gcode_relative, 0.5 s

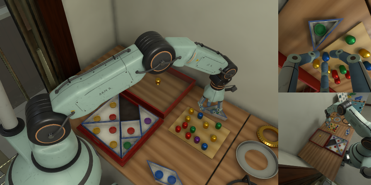R 558 -287 73, -2 2 -100, -94 -35 1, 28, tips 0 -22 147, 19 11 146, -18 11 147. Base. Camera -145 -466 920, 50 43 -75, 64 -77 -1

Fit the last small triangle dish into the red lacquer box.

G91 G1 X20.7 Y-26.0 Z-9.8 A-0.9 B-0.4 C-9.1 S27.6
